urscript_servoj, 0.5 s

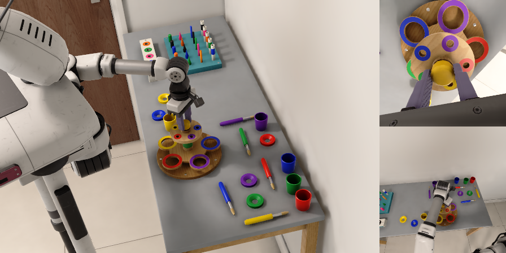R joints -81 97 88 124 82 87 21, 618 124 159, 0 -1 -100, -90 -43 0, 34. Torso joints 626. Base. Camera -9 -1046 1334, 36 65 -67, 83 -55 -10
servoj([-1.4096, 1.7011, 1.5351, 2.1657, 1.4378, 1.5240, 0.3750])
rq_move(176)
set_torso([0.626])
set_base([0.000, 0.000, 0.0000])

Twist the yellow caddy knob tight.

servoj([-1.3995, 1.6477, 1.5065, 2.1683, 1.4712, 1.5922, 1.5921])
rq_move(194)
